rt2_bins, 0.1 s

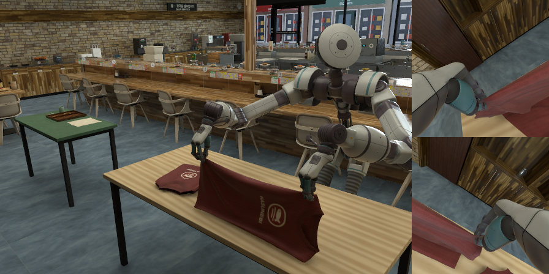R 895 -303 275, -4 0 -100, 100 -1 -4, 0, tips 23 49 153, 31 67 155, 4 58 153. L 899 297 275, -4 0 -100, -100 1 4, 0, tips 22 -44 154, 30 -64 155, 6 -65 154. Base. Camera 2020 898 909, -66 -69 -30, -71 70 -4

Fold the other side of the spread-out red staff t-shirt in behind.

0 128 128 123 128 127 128 255 128 128 128 128 128 128 128 128 128 128 128 123 128 128 128 254 128 128 128 128 128 128 128 128 128 128 128 128
